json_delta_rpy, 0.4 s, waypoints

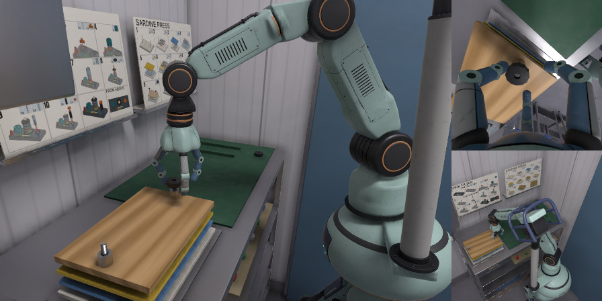R 440 254 1050, 1 0 -100, -99 -15 -1, 67, tips 0 -42 147, 36 20 147, -36 21 147. Base. Camera 123 815 1381, 31 -88 -36, -94 -35 4

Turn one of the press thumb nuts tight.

{"arm": {"position": {"x": -11.2, "y": -19.2, "z": 0.6}, "rotation": {"roll": 0.0, "pitch": 0.1, "yaw": 0.0}, "thumb": {"thumb_x": 0.0, "thumb_y": 1.9, "thumb_z": -0.4}, "index": {"index_x": -0.1, "index_y": -0.2, "index_z": 0.1}, "middle": {"middle_x": 0.2, "middle_y": 0.0, "middle_z": 0.1}}}
